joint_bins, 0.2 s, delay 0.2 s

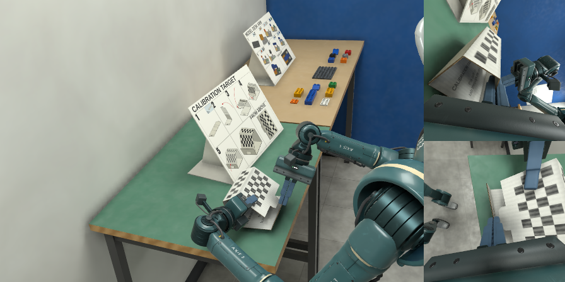R joints 46 -2 -41 78 -129 92 -76, 486 88 60, -1 49 -87, 81 51 28, 1. L joints 21 21 2 82 -84 83 -18, 519 179 88, 27 -94 -19, -49 -30 82, 1. Torso joints 422. Base. Camera -270 793 844, 74 -47 -48, -58 -81 -10

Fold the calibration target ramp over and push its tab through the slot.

128 128 128 128 127 128 129 1 128 128 128 128 128 128 128 0 128 128 128 128
